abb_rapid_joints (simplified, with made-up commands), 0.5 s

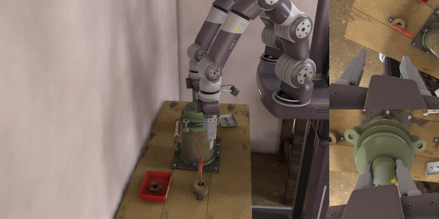R joints -33 29 23 95 0 34 18, 399 28 1023, -1 0 -100, 26 -97 0, 44. L joints 24 11 23 115 0 31 -12, 349 319 1075, -1 0 -100, 20 -98 0, 66. Torso joints 821. Base. Camera 355 1351 1728, 12 -87 -48, -99 -11 -5
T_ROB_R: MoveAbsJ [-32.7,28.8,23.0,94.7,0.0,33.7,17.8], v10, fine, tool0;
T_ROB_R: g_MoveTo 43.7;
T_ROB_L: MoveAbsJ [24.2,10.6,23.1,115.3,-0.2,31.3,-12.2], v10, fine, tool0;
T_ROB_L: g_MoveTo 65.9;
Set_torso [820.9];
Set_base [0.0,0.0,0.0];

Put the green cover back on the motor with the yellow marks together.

T_ROB_R: MoveAbsJ [-32.6,30.4,23.9,94.2,0.0,31.7,17.9], v40, fine, tool0;
T_ROB_R: g_MoveTo 33.5;
T_ROB_L: MoveAbsJ [24.2,10.6,23.1,115.3,-0.2,31.2,-12.2], v10, fine, tool0;
Set_base [0.1,-0.1,0.0];
